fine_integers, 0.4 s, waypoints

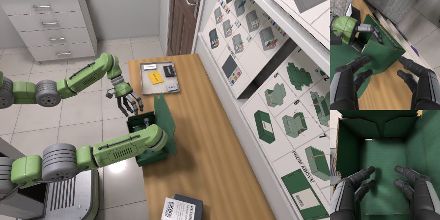R 625 -20 26, -4 43 -90, 99 10 0, 43, tips 18 -30 147, 18 30 147, -18 29 147, -18 -31 147. L 575 114 96, 31 -64 -71, -60 45 -67, 60, tips 18 38 146, 18 -38 147, -18 -38 147, -18 38 146. Base. Camera 585 -443 862, 15 57 -81, 98 -20 4
62488,-1994,2634,-18620,-20689,-4211,4344,1840,-2973,14652,1842,2972,14665,-1842,2938,14683,-1842,-3056,14680,57453,11409,9619,-11197,26349,-11874,5979,1838,3813,14642,1842,-3766,14655,-1842,-3794,14666,-1842,3812,14638,0,0,0

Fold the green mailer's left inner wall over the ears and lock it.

62294,-2016,1424,-18538,-20657,-4219,4331,1840,-2979,14650,1842,2974,14658,-1842,3300,14748,-1842,-2713,14733,59691,8196,7649,-3034,26910,-11635,6086,1838,3785,14709,1842,-3837,14661,-1842,-3849,14634,-1842,3841,14641,-4,-10,-8
